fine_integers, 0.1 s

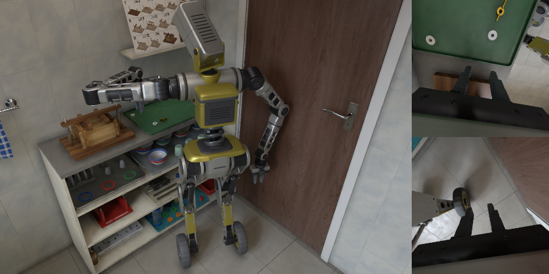R 81 -330 466, 0 0 -100, 0 -100 0, 30. L 319 314 943, 0 0 -100, -92 -38 0, 38. Base. Camera -1228 371 1743, 81 -23 -55, -27 -96 0
8101,-33012,46568,31408,-5,29,3012,31937,31432,94291,-26101,17409,25,3826,0,0,0

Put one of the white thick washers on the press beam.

8099,-33023,46561,31408,-7,30,3012,32589,27639,90391,-26326,17067,26,3826,-2,-4,0
